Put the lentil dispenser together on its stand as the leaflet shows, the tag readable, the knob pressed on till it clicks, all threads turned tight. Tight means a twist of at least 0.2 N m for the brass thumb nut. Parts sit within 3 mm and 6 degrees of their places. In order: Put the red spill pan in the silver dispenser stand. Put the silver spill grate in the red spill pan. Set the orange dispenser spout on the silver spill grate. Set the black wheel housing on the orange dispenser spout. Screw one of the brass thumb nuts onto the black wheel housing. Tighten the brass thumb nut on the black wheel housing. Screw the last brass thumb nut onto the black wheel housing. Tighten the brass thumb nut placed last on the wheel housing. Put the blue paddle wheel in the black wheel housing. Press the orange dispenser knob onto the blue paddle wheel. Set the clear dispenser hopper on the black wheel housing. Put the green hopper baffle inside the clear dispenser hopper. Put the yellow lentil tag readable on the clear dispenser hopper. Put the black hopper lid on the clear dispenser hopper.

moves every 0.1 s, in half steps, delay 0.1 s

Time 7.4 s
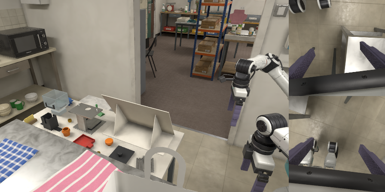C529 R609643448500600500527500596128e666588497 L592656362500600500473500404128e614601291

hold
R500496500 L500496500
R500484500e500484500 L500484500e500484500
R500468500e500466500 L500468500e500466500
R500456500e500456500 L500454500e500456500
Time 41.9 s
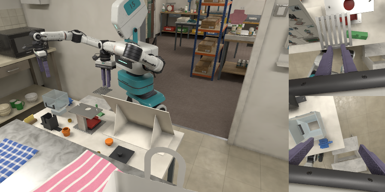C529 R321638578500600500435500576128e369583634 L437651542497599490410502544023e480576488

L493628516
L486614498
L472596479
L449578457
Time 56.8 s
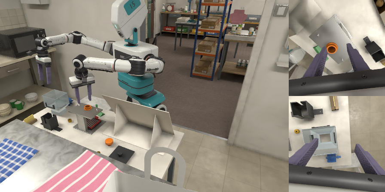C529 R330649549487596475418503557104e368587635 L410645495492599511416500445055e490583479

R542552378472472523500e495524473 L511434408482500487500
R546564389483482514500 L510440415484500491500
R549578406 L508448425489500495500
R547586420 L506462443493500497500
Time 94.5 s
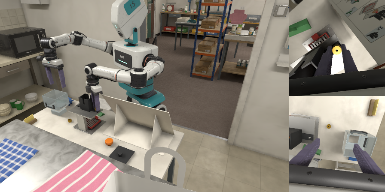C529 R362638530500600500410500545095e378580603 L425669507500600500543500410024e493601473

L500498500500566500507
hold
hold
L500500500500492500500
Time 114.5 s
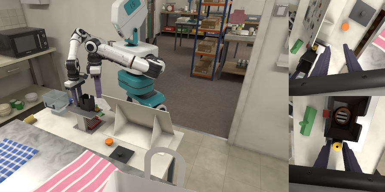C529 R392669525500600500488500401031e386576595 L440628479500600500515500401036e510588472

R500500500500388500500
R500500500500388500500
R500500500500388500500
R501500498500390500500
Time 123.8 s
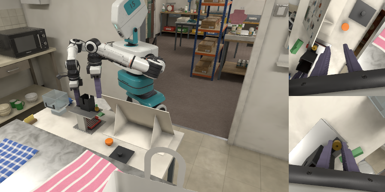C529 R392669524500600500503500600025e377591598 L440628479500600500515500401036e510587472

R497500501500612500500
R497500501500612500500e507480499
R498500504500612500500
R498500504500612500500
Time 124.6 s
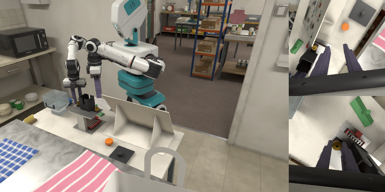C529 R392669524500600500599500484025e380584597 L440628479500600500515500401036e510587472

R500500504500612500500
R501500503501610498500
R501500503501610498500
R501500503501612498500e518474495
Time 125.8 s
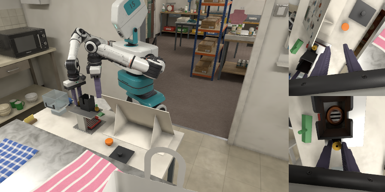C529 R392669525500600500437500422034e388573594 L440628479500600500515500401036e510587472

hold
R498500499500492500500
R500500500500452500500
R500500500500410500500
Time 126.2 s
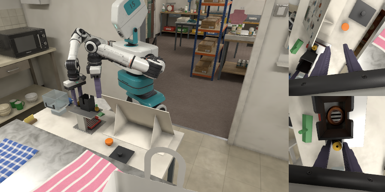C529 R392669525500600500443500418032e387574594 L440628479500600500515500401036e510587472

R500500500500392500500
R498500499500390500500
R500500500500390500500
R500500500500388500500
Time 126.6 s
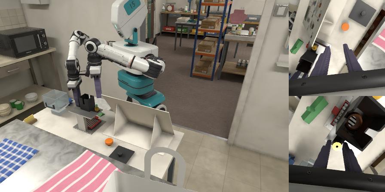C529 R392669525500600500520500402032e383579596 L440628479500600500515500401036e510587472

R500500500500388500500
R500500500500388500500e489516504
R500500500500390500500
R500500500500390500500
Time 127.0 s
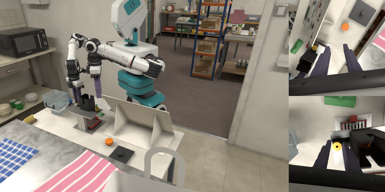C529 R392669524500600500587500451032e381584597 L440628479500600500515500401036e510587472

R500500500500388500500
R500502500501388498500
R500500500501388498500e495514502
R500500500500388500500
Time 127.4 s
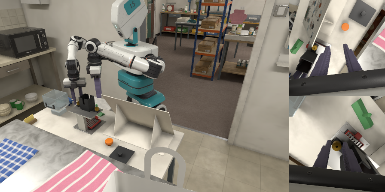C529 R392669525500600500595500532032e379588597 L440628479500600500515500401036e510587472

R500500500500390500500
R500500500500390500500
R500500500500388500500
R500500500500388500500e497508501
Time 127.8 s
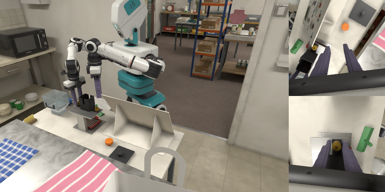C529 R392669525500600500528500596032e377591598 L440628479500600500515500401036e510588472

R500500500500388500500
R500500500500390500500
R500502500500390500500
R500500500500388500500
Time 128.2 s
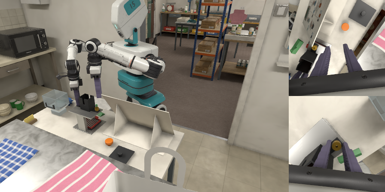C529 R392669524500600500456500590032e377594598 L440628479500600500515500401036e510587472

R500500500500388500500
R500500500500396500486e499502502
R500500500500436500500
R500500500500478500500
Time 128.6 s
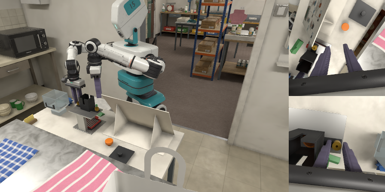C529 R392669525500600500406500533032e376595598 L440628479500600500515500401036e510588472

hold
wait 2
R500500500499500502493
hold
hold
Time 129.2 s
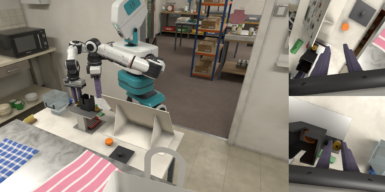C529 R392669524500600500404500529025e376595598 L440628479500600500515500401036e510588472

R500500500502548501500
R500500500500594500500
R500500500500610500500
R500500500500612500500
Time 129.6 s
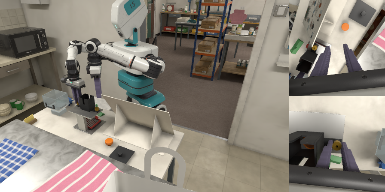C529 R392669524500600500427500568025e377594598 L440628479500600500515500401036e510588472

R500500500500612500500
R499500502500610500500e504482500
R499500502500612500500
R499500502500612500500
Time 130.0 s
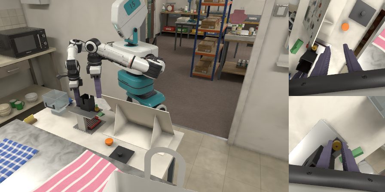C529 R392669524500600500503500600025e378591597 L440628479500600500515500401036e510587472

R499500502500612500500
R499500502500612500500
R499500502500612500500
R499500502500612500500e507480499
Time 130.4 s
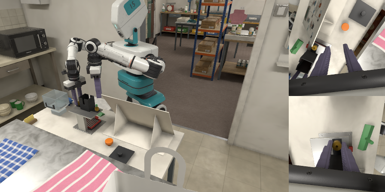C529 R392669524500600500577500564025e378589597 L440628479500600500515500401036e510587472

R499500502500610500500
R499500502500610500500
R499500502500612500500
R501500503500612500500e510480498
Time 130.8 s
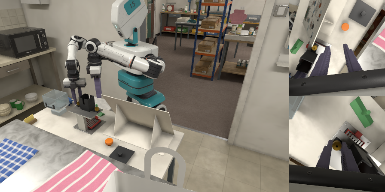C529 R392669524500600500599500485025e380585597 L440628479500600500515500401036e510587472

R501500503500612500500
R501500503500612500500
R501500503501612498500
R501500503501610498500e516476494
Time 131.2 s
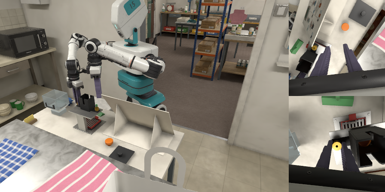C529 R392669524500600500553500415025e382581596 L440628479500600500515500401036e510587472

R501500503500610500500
R501500503500612500500
R502500501500612500500
R502500501500604500510
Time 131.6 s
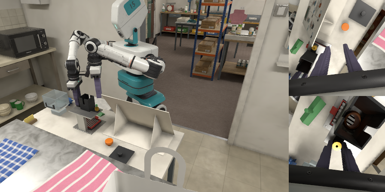C529 R392669524500600499472499404025e386575595 L440628479500600500515500401036e510588472

R502498501500564500507
R500498500501522498500
R500500500
R500500500500492500500
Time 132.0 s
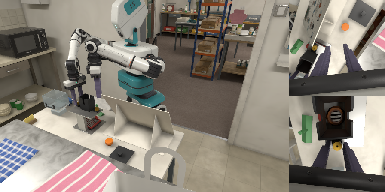C529 R392669524501600500437500422035e387574595 L440628479500600500515500401036e510587472

R500500500499452502500
R500500500500410500500
R499502502500392500500
R498500499500388500500
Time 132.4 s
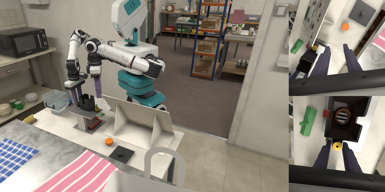C529 R392669525500600500478500402032e384578596 L440628479500600500515500401036e510588472

R500500500500388500500e490516502
R500500500499390502500
R500500500499388502500
R500500500500388500500
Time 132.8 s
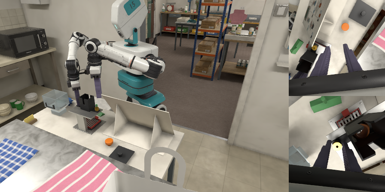C529 R392669525500600500559500419032e382582596 L440628479500600500515500401036e510588472

R500500500500390500500
R500500500500390500500
R500500500500388500500
R498500499500388500500e493514501
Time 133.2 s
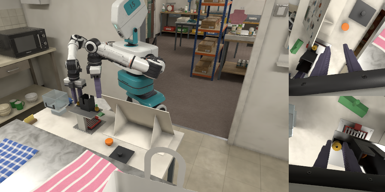C529 R392669525500600500600500490032e379586597 L440628479500600500515500401036e510588472

R500500500500388500500
R500500500500388500500
R500502500500390500500
R500502500500390500500
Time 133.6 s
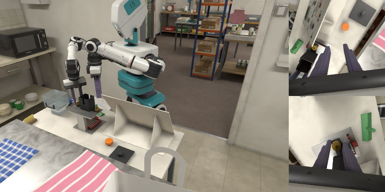C529 R392669525500600500573500569032e378590598 L440628479500600500515500401036e510587472

R500500500500388500500
R500500500502388501500e500510496
R500500500502388501500
R501500498500388500500
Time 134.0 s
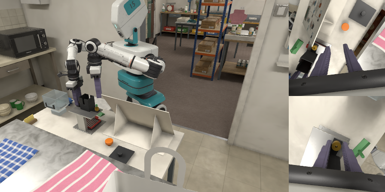C529 R392669525500600500497500600032e377593598 L440628479500600500515500401036e510587472

R500500500500390500500
R500500500500390500500e498508499
R500500500500388500500
R500500500500396500468
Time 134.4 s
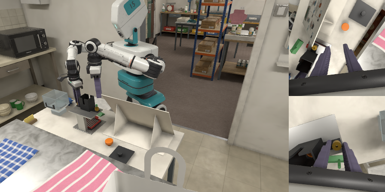C529 R392669524500600500423500564032e376595598 L440628479500600500515500401036e510587472

R500500500500436500500
R500500500500478500500
hold
R500500500500508500500
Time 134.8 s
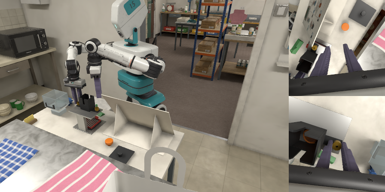C529 R392669524500600500404500529024e376596598 L440628479500600500515500401036e510587472

R500500500500550500500
R500500500500594500500e503488499
R500500500500612500500
R500500500500614500500
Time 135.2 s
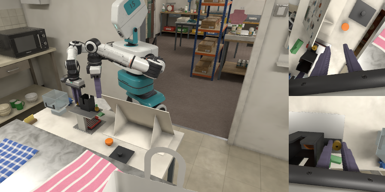C529 R392669524500600500428500570024e376595598 L440628479500600500515500401036e510587472

R499500502500614500500e505484498
R499500502500616500500
R499500502500616500500
R499500502500616500500
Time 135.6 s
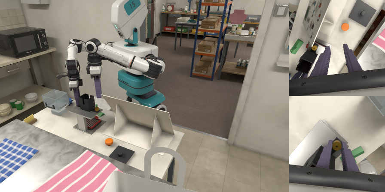C529 R392669524500600500508500600024e377592598 L440628479500600500515500401036e510588472

R499500502500616500500
R499500502501616498500e505482498
R499500502501616498500
R499500502500616500500
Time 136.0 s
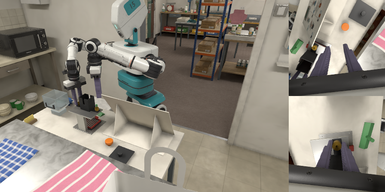C529 R392669524500600500582500558024e379588597 L440628479500600500515500401036e510587472

R499500502500614500500
R499500502500614500500
R499500502500616500500e511480496
R501500503500616500500
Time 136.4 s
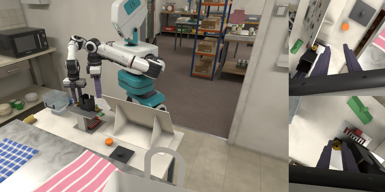C529 R392669524500600500597500474024e380585597 L440628479500600500515500401036e510587472

R501500503501616498500
R501498503501616498500
R501498503500616500500e515474496
R501498503500614500500
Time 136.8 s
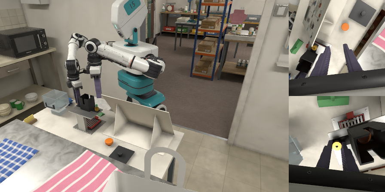C529 R392669524500600500541500409024e383580596 L440628479500600500515500401036e510587472

R501498503500604500500
R502498501500594500500
R502498501500580500500
R502498501500564500500
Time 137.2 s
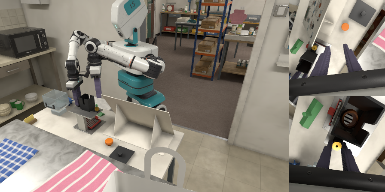C529 R392669524500600500467500406024e385576595 L440628479500600500515500401036e510587472

R502498501500548500500
R500498500500536500500
R500498500500520500500
hold
